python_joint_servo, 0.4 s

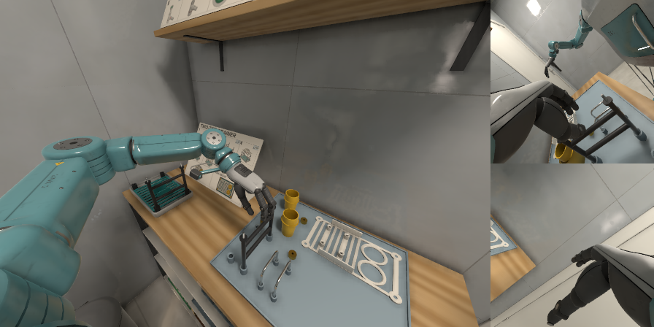R joints 41 75 -8 130 52 -76 39, 522 -375 232, 32 -10 -94, 95 2 32, 96, tips 15 -12 123, 24 105 124, 6 106 125. L joints 110 65 -98 102 144 -61 -72, 467 199 181, -1 -32 -95, 5 94 -32, 30, tips 15 -24 125, 23 -69 126, 6 -69 125. Torso joints 209. Base. Head 34 29. Camera 186 50 509, 73 48 -49, 55 -83 0
right.servo_j([0.709, 1.302, -0.138, 2.264, 0.901, -1.320, 0.675])
right.gripper.move(0.096)
right.move_thumb(0.015, -0.012, 0.123)
right.move_index(0.024, 0.105, 0.124)
right.move_middle(0.006, 0.106, 0.125)
left.servo_j([1.919, 1.140, -1.719, 1.785, 2.519, -1.063, -1.257])
left.gripper.move(0.030)
left.move_thumb(0.015, -0.024, 0.125)
left.move_index(0.023, -0.069, 0.126)
left.move_middle(0.006, -0.069, 0.125)
torso.move(0.209)
base.move(0.000, 0.000, 0.000)
head.move(0.588, 0.511)

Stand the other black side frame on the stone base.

right.move_index(0.023, 0.106, 0.124)
left.servo_j([1.869, 1.111, -1.713, 1.755, 2.545, -1.084, -1.321])
left.move_thumb(0.015, -0.025, 0.125)
left.move_index(0.023, -0.068, 0.126)
